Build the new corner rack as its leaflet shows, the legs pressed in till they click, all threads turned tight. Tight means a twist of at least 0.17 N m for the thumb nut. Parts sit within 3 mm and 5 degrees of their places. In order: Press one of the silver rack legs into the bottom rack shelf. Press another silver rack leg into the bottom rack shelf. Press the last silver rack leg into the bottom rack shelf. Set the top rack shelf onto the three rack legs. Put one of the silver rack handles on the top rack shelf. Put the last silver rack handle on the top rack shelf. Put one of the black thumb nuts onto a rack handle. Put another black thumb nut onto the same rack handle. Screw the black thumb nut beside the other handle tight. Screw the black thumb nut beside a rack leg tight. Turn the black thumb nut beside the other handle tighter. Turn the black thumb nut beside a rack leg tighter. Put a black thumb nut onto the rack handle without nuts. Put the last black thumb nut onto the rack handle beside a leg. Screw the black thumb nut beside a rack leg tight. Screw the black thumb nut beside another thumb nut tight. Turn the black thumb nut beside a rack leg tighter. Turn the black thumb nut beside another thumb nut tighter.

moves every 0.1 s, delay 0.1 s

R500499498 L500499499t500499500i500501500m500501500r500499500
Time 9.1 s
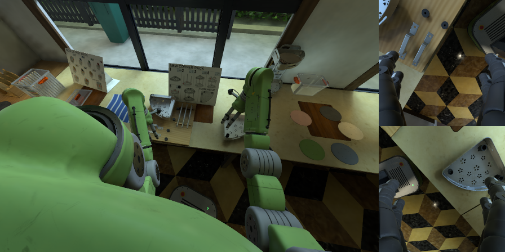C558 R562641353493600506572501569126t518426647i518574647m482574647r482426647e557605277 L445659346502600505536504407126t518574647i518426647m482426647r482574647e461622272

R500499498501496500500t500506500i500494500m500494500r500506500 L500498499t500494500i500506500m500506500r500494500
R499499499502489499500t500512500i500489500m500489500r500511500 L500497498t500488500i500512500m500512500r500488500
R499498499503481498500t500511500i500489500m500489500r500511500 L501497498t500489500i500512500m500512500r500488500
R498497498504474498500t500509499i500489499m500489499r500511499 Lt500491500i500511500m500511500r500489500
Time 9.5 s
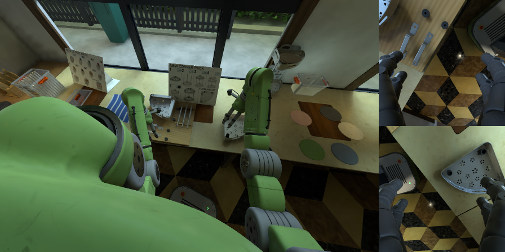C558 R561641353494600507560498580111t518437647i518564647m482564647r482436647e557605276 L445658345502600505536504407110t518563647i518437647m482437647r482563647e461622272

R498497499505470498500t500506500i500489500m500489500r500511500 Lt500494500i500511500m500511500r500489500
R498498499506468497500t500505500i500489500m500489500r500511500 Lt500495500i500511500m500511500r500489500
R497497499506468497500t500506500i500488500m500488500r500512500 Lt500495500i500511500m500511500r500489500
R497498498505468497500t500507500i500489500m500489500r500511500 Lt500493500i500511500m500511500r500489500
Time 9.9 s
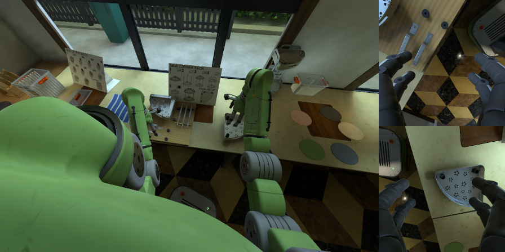C558 R560640353493599512517489598091t518444647i518551647m482551647r482449647e556605274 L445658346502600505536504407091t518556647i518449647m482449647r482551647e461622272

R498497499505468496500t500508500i500489500m500489500r500511500 Lt500492500i500511500m500511500r500489500
R498497499506468495500t500508500i500488500m500488500r500512500 Lt500492500i500511500m500511500r500489500
R497497499506469495500t500508500i500488500m500488500r500512500e499498494 Lt500491500i500512500m500512500r500488500
R497498498506469495500t500509500i500488500m500488500r500512500 Lt500491500i500512500m500512500r500488500
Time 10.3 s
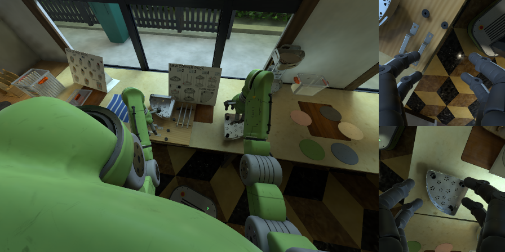C558 R559639353493598517469482593067t518454647i518537647m482537647r482463647e556606271 L445658346502600505536504407068t518546647i518462647m482462647r482538647e461622272

R497497498506468495500t500509500i500488500m500488500r500512500 Lt500491500i500512500m500512500r500488500
R498497499506468494500t500511500i500488500m500488500r500512500 L500500498t500490500i500513500m500513500r500487500
R498497499506468494500t500512500i500489500m500489500r500511500 Lt500488500i500506500m500506500r500494500
R497498499505469494500t500512500i500494500m500494500r500506500 Lt500488500i500506500m500506500r500494500
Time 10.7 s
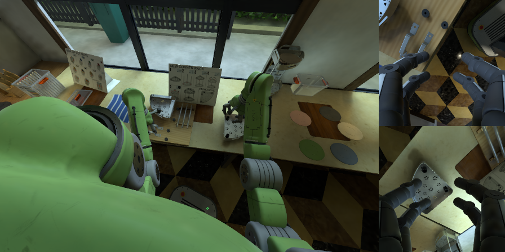C558 R557639354492597522428479566041t518466647i518524647m482524647r482476647e555606268 L445659346502600505536504407042t518534647i518476647m482476647r482524647e461622272

R498497499505469493500t500512500i500496500m500496500r500504500 Lt500487500
R497497499506469492500t500504499i500494498m500494498r500506498 Lt500496499i500510498m500510498r500490498
R497497499507469491500t500512496i500479492m500479492r500521492 Lt500487495i500523491m500523491r500477491
R497498498506469491500t500504500i500499500m500499500r500501500 Lt500497499i500503499m500503499r500497499
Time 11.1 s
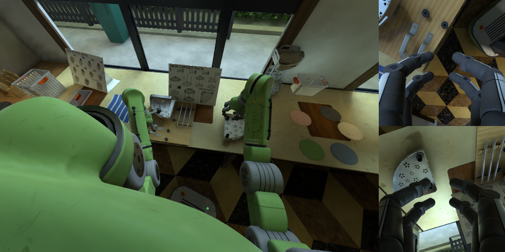C558 R556638354492596527404485524021t518477646i518515645m482515645r482485645e555606266 L445659345502600505536504407021t518522646i518486645m482486645r482514645e461622272

R497497498506469492500t500508499i500493498m500493498r500507498 Lt500499501i500493502m500493502r500507502
R498497499506469492500t500499502i500511504m500511504r500489504
R498497499506469491500
R498498499506469490500
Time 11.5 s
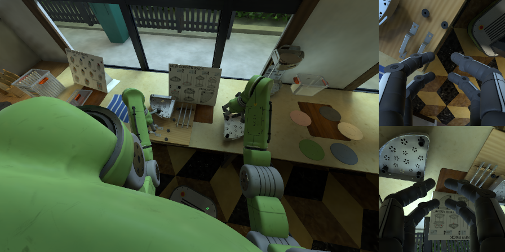C558 R555637354491595531403498476018t518482646i518516646m482516646r482484646e554607264 L445659346502600505536504407026t518521647i518480647m482480647r482520647e461622272

R497498499506470489500 Li500499500m500499500r500501500
R497497499507470489500
R497497499507469489500
R498497498506470489500
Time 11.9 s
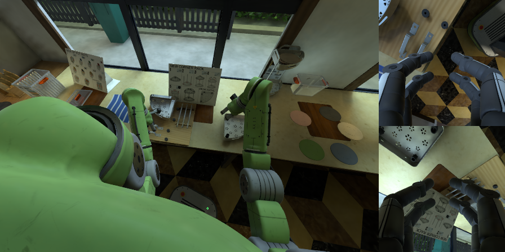C558 R554636355491593536425517436022t518481647i518519647m482519647r482481647e554607261 L445659346502600505536504407027t518521647i518479647m482479647r482521647e461622272

R498497498506470489500
R498498499506470488500
R497497499507470487500
R497498499507471487500
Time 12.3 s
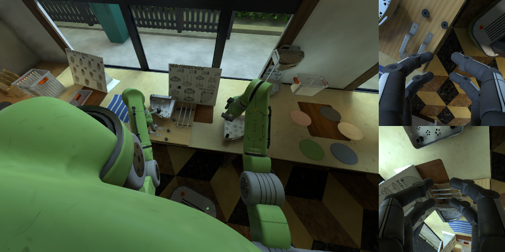C558 R552635355490591540465534413022t518481647i518519647m482519647r482481647e553607258 L445659346502600505536504407027t518521647i518479647m482479647r482521647e461622272

R497497499507471487500e499505496
R497497499506471487500
R498498499506471486500
R498497499507471486500
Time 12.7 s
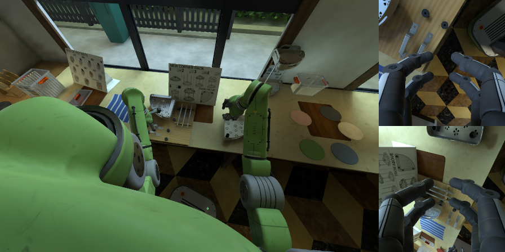C558 R551633355490589544512545412022t518481647i518519647m482519647r482481647e553608257 L445658346502600505536504407027t518521647i518479647m482479647r482521647e461622272

R497498498507471486500
R497497498507472485500e499507497
R497498499507472484500
R497497499507472484500
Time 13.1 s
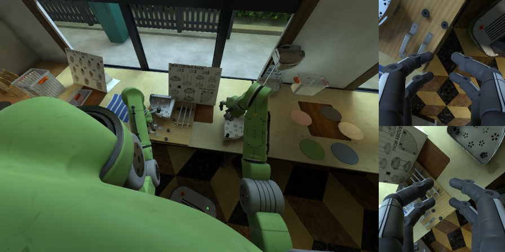C558 R550631355490587549558545432022t518481647i518519647m482519647r482481647e552609254 L445657346502600505536504407027t518521647i518479647m482479647r482521647e461621272

R498497499506473485500
R498498499506474486500
R498497499506478488500
R499498499504484491500
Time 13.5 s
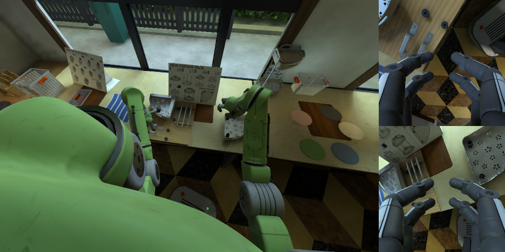C558 R549630355489584553586534463022t518481647i518519647m482519647r482481647e552609252 L445657346502600505536504407027t518521647i518479647m482479647r482521647e461621272

R500499499502491494500
R500499499501496498500
R500499498501499500500
hold
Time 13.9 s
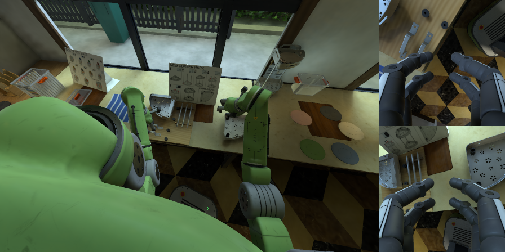C558 R548630356489584553591530472022t518481647i518519647m482519647r482481647e552609252 L445657346502600505536504407027t518521647i518479647m482479647r482521647e461621272

hold
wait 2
R500500498 L501499498
hold
R501499498
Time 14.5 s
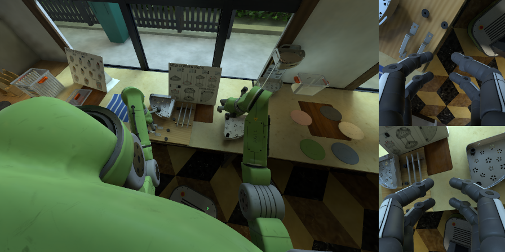C558 R548630355489584554591531472022t518481647i518519647m482519647r482481647e552610251 L445657345502600505536504407027t518521647i518479647m482479647r482521647e461621272

R501499498
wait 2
L501499499
L503500500501500499500
L507501502502500497500
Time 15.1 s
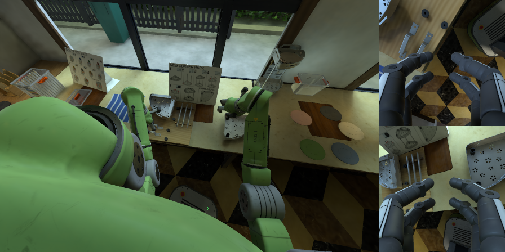C558 R549630355489584554591531472022t518481647i518519647m482519647r482481647e552610251 L445657346502600505536504407027t518521647i518479647m482479647r482521647e461621272

L510501505503501496500
Re500502501 L513502507503501495500e500498499
L517502508504501493500
L520502510505501492500
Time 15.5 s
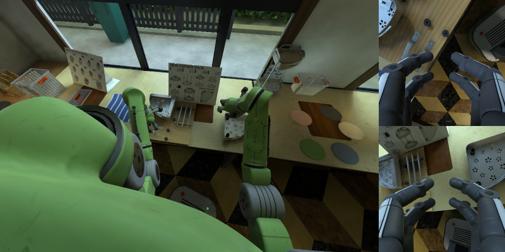C558 R549631355489584554591531472022t518481647i518519647m482519647r482481647e552611252 L450659348509599509535505407027t518521647i518479647m482479647r482521647e461622272

L522502512507501491500e501502498
L524501514508500490500e501500498
L526501516508500489500e501501498
L529499518510501489500e501503498
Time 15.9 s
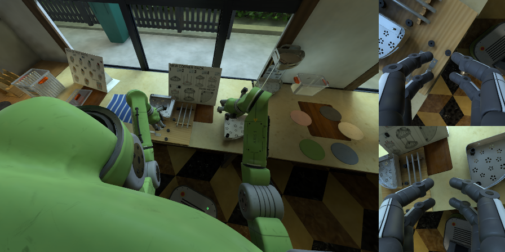C558 R549631355489584554591531472022t518481647i518519647m482519647r482481647e552611251 L461660355523596518536509407027t518521647i518479647m482479647r482521647e461623271

L530497520511501488500e501503497
L530496522512500487500e501503497
L530493524514499487500e501504497
L529491525515498487500e501505496
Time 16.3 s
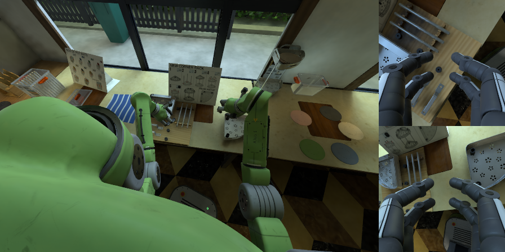C558 R549631355489584554591531472022t518481647i518519647m482519647r482481647e552611252 L474658365539586532537517409027t518521647i518479647m482479647r482521647e461623271

L527489526516497487500
L525486528517496487500e501503496
L522483529518495487500e501501496
L518482528518494488500e501503496
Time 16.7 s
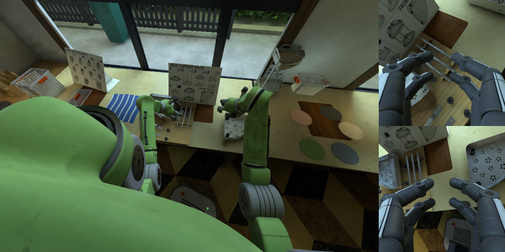C558 R549631355489584554591531472022t518481647i518519647m482519647r482481647e552611251 L486653378551568552546530416027t518521647i518479647m482479647r482521647e462625270

L514481527519493489500e501505495
Re500499501 L508480527520491490500e501506495
L503480526520489490500e501505494
Re500498500 L497478524520487491500e501505495
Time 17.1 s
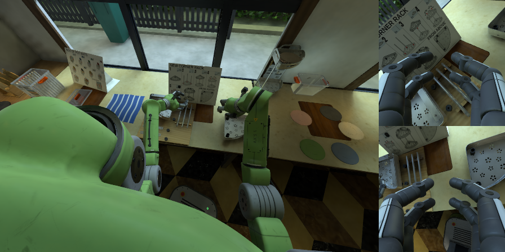C558 R549630355489584553591531472022t518481647i518519647m482519647r482481647e552610251 L491644391553543573560542432027t518521647i518479647m482479647r482521647e462626268

Re500497500 L492479521519485493500e501505494
Re500497500 L486480518519483494500e500505495
Re500497500 L480482515518482494500e500505495
Re500497500 L475486511517480495500e500505495
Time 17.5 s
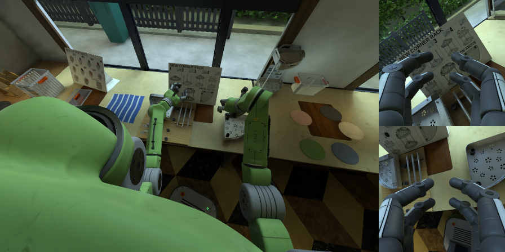C558 R549631355489584553591531472022t518481647i518519647m482519647r482481647e552609251 L486634401538515591577550460027t518521647i518479647m482479647r482521647e462628267

L471488506516478497500e500504496
L467489501514477497500
L461484499514476496500
L454472498515474495500e500502504
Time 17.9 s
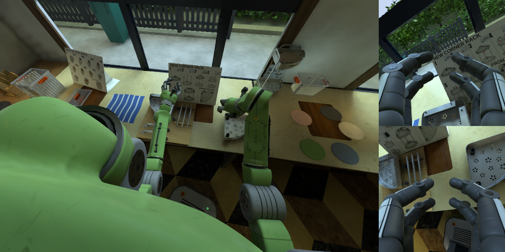C558 R549630355489584554591531472022t518481647i518519647m482519647r482481647e552609251 L472628404507493599586550497027t518521647i518479647m482479647r482521647e462629265

Re500508505 L449462495514471492500
L445462491512470489500
L444467487510470487500
L444470484507470483500
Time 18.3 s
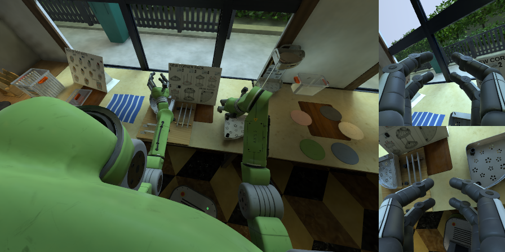C558 R549631355489584554591531472022t518481647i518519647m482519647r482481647e552611252 L449613402466476591584536541027t518521647i518479647m482479647r482521647e463626269

L447475482504471478500
L455484481501475474500
L466495482498479472500
L479504484495483471500
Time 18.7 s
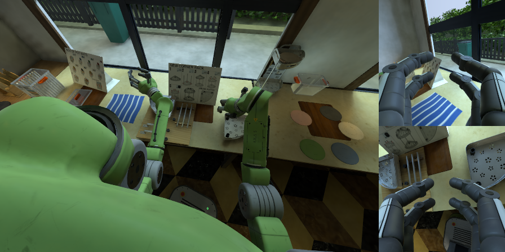C558 R549631355489584554591531472022t518481647i518519647m482519647r482481647e552611252 L427605395429491570569508572027t518521647i518479647m482479647r482521647e463619275

L491510487493488471500
L503513490491493471500
L514514492490498471500
L523512494490502473500
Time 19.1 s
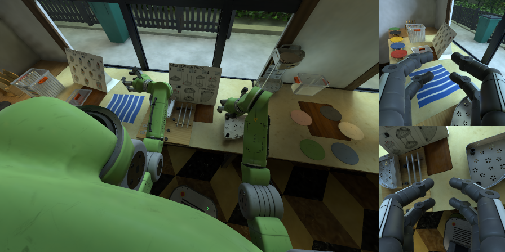C558 R549631355489584554591531472022t518481647i518519647m482519647r482481647e552611252 L424611390424530557557490581027t518521647i518479647m482479647r482521647e464611280

L530509496490505474500
L535506497491508476500
L538504497492510477500
L538504498494510476500
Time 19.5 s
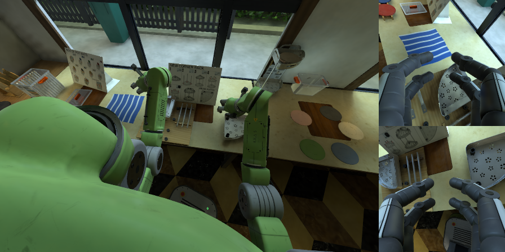C558 R549631355489584554591531472022t518481647i518519647m482519647r482481647e552611252 L438617388446563557559480578027t518521647i518479647m482479647r482521647e464609283

L534506500496506474500
L526509502498501474500
L517511503499498476500
L511511503499496479500
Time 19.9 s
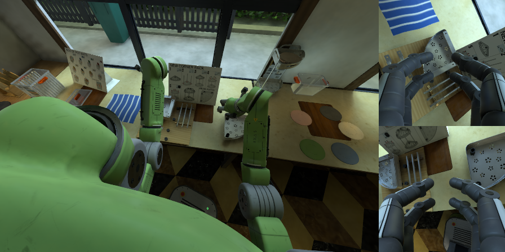C558 R549631355489584554591531472022t518481647i518519647m482519647r482481647e552611252 L453621389477580556553463576027t518521647i518479647m482479647r482521647e463609287

L508509502499495482500
L506506501499495485500
L505504500500496488500
L504502500500498492500
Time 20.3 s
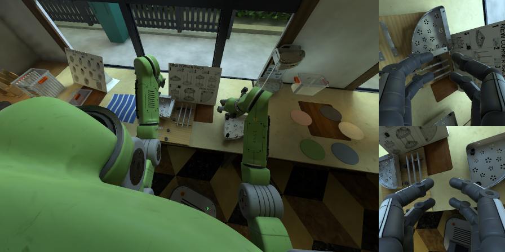C558 R549631355489584554591531472022t518481647i518519647m482519647r482481647e552611251 L457625390494584553537452580027t518521647i518479647m482479647r482521647e462610289

L502501499500499495500
L501499499500499497500
hold
hold
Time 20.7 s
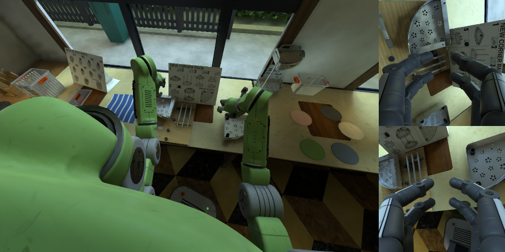C558 R549631355489584554591531472022t518481647i518519647m482519647r482481647e552611252 L458626391499585553532450580027t518521647i518479647m482479647r482521647e461610290

hold
B506503508
B517508523
L500501501 B529515539
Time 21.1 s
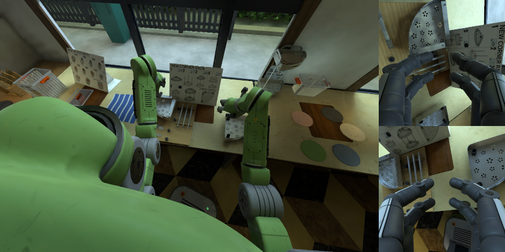C558 R549630356488583554591531472022t518481647i518519647m482519647r482481647e552611255 L458624392499584554532450580027t518521647i518479647m482479647r482521647e461610293

B538520551
B543523558
B544524561
B542523557
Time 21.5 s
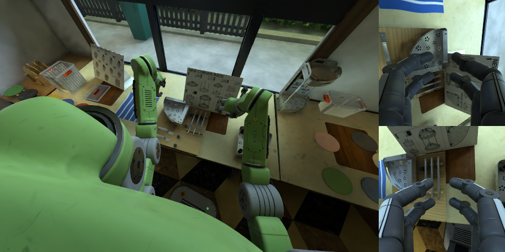C558 R548631355488584553591531472022t518481647i518519647m482519647r482481647e551611251 L458626390499585553532450581027t518521647i518479647m482479647r482521647e461610289

B535519547
B524513534
B511506517
hold
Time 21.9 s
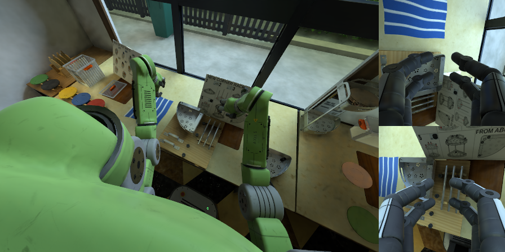C559 R549631353489584553591530471022t518481647i518519647m482519647r482481647e553611248 L458626389499585553532450581027t518521647i518479647m482479647r482521647e462610286

hold
hold
hold
hold
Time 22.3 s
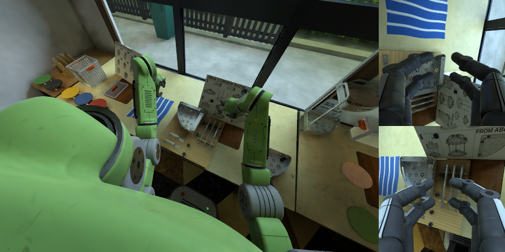C558 R548630356489584554591531472022t518481647i518519647m482519647r482481647e552611253 L458625391499585553532450580027t518521647i518479647m482479647r482521647e461610291

hold
hold
hold
hold
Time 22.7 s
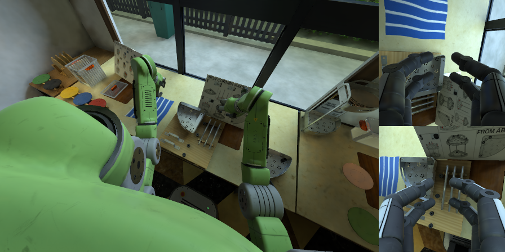C558 R549631355489584553591530472022t518481647i518519647m482519647r482481647e552611251 L458626390499585553532450580027t518521647i518479647m482479647r482521647e462610289

hold
R501502499 L501502499
R500507500e500507501 L500507500e500507501
R500513500e500513501 L500513500e500513501
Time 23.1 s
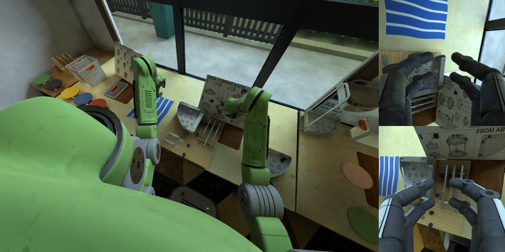C558 R549631355489584554591531472022t518481647i518519647m482519647r482481647e552611252 L458626391499585553532450580027t518521647i518479647m482479647r482521647e461610290

R500518499e500518501 L500518499e500518501
R500521498e500521500 L500521498e500521500
R500525498e500523499 L500525498e500524499
R501522499e500522500 L501522498e500523500
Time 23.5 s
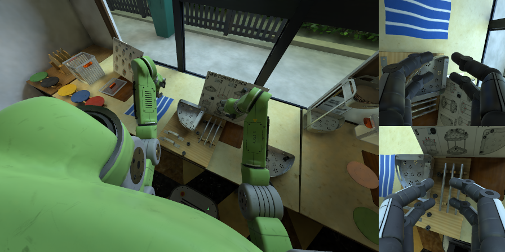C558 R548632355489584554591531472022t518481647i518519647m482519647r482481647e552611251 L458627391499585553532450580027t518521647i518479647m482479647r482521647e461611289

R501521499e500522501 L501521499e500522501
R501521499e500522501 L500521499e500522501
R500521498e500522501 L500521499e500522501
R500522498e500523500 L500521498e500522500
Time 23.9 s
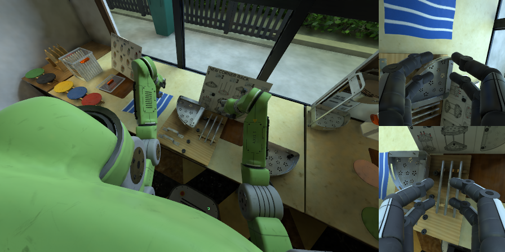C558 R549632355489584554591531472022t518481647i518519647m482519647r482481647e552611251 L458627391499585553532450580027t518521647i518479647m482479647r482521647e461611289

R500522498e500522501 L500521498e500522500
R500520499e500521501 L500520499e500521501
R500520499e500521501 L501520499e500521501
R500521499e500522501 L501521499e500522501
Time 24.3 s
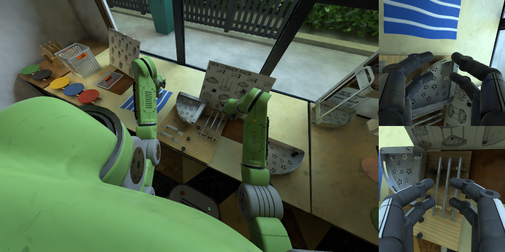C558 R548632355489584554591531472022t518481647i518519647m482519647r482481647e552612251 L458627391499585553532450580027t518521647i518479647m482479647r482521647e461611289

R501521499e500522501 L500521499e500522501
R501521499e500521501 L500521498e500522500
R500520498e500521500 L500519498e500521500
R500516498e500519501 L500516499e500519502
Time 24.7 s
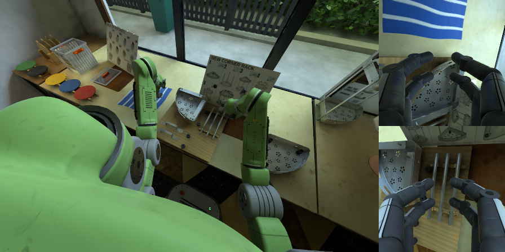C558 R549632355489584554591531472022t518481647i518519647m482519647r482481647e552612251 L458627390499585553532450580027t518521647i518479647m482479647r482521647e461611289

R500510499e500515502 L500510499e500514503
R501504499
L501500499
hold
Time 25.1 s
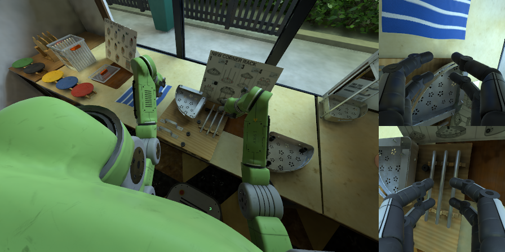C558 R549631355489584554591531472022t518481647i518519647m482519647r482481647e552611252 L458626391499585553532450580027t518521647i518479647m482479647r482521647e461610290

hold
R500500499
R500501499
R501506499496500502500
R502514498491500504500
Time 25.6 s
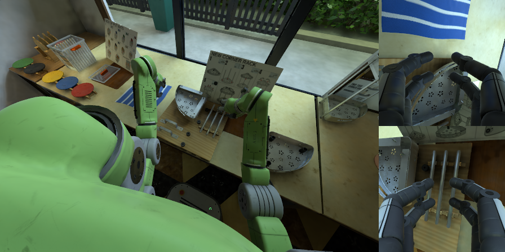C558 R549632355488584553591531471022t518481647i518519647m482519647r482481647e552611253 L458626391499585553532450580027t518521647i518479647m482479647r482521647e461610290

R503522498487500507500
R503529497483500509500
R504530497482500509500
R504529497483500509500
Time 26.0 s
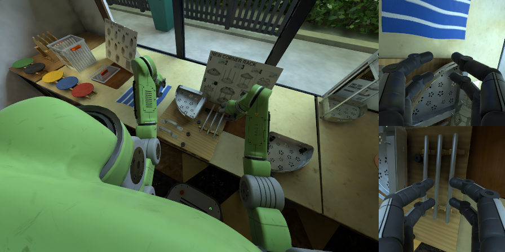C558 R549642354479592534587533464022t518481647i518519647m482519647r482481647e555608261 L458626391499585553532450580027t518521647i518479647m482479647r482521647e461610290

R503523497486500507500 L500499498
R502516497490500505500
R501508498495500503500
R501503499498500501500
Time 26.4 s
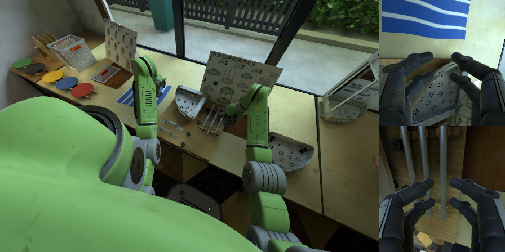C558 R550652353470594516584534458022t518481647i518519647m482519647r482481647e558606267 L458626390499585553532450580027t518521647i518479647m482479647r482521647e461610289

hold
hold
R500499498
hold
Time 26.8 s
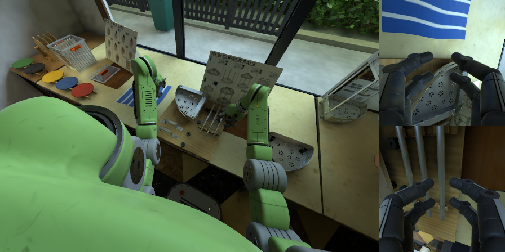C558 R550652353469594515584534458022t518481647i518519647m482519647r482481647e558606268 L458626390499585553532450580027t518521647i518479647m482479647r482521647e461610290

R499503499
R497510501501500500500
R495514501
R495515501
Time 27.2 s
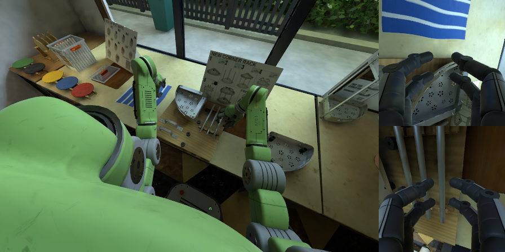C558 R549656353469594515584534458022t518481647i518519647m482519647r482481647e557608268 L458626390499585553532450580027t518521647i518479647m482479647r482521647e461610290

R496514501t500505500i500495500m500495500r500505500
R496513501
R497510501t500505500i500495500m500495500r500505500
Rt500505500i500495500m500495500r500505500
